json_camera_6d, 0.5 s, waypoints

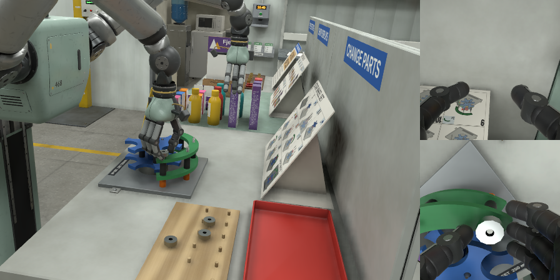R -124 25 1023, -6 94 34, -69 21 -69, 32, tips 0 -26 145, 23 24 146, 0 24 147, -23 24 147. L 90 -185 1366, -6 94 33, 16 -31 94, 41, tips 0 30 145, 23 -102 129, 0 -28 146, -23 -100 131. Base. Camera 495, 6 -94 -34
{"right": {"position": [-0.124, 0.025, 1.023], "rotation": [0.718, 0.277, -0.638, -0.694, 0.210, -0.689], "gripper": 0.032, "thumb": [0.000, -0.026, 0.145], "index": [0.023, 0.024, 0.146], "middle": [0.000, 0.024, 0.147], "ring": [-0.023, 0.024, 0.147]}, "left": {"position": [0.090, -0.185, 1.366], "rotation": [-0.985, -0.109, 0.132, 0.160, -0.313, 0.936], "gripper": 0.041, "thumb": [0.000, 0.030, 0.145], "index": [0.023, -0.102, 0.129], "middle": [0.000, -0.028, 0.146], "ring": [-0.023, -0.100, 0.131]}, "base": [0.000, 0.000, 0.000]}

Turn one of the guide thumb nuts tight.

{"right": {"position": [-0.124, 0.026, 1.023], "rotation": [0.940, -0.063, 0.336, 0.337, 0.341, -0.878], "gripper": 0.024, "thumb": [0.000, -0.021, 0.144], "index": [0.023, 0.020, 0.146], "middle": [0.000, 0.019, 0.147], "ring": [-0.023, 0.019, 0.147]}, "left": {"position": [0.090, -0.185, 1.366], "rotation": [-0.985, -0.108, 0.132, 0.160, -0.313, 0.936], "gripper": 0.041, "thumb": [0.000, 0.030, 0.145], "index": [0.023, -0.102, 0.130], "middle": [0.000, -0.028, 0.146], "ring": [-0.023, -0.104, 0.128]}, "base": [0.000, 0.000, 0.000]}
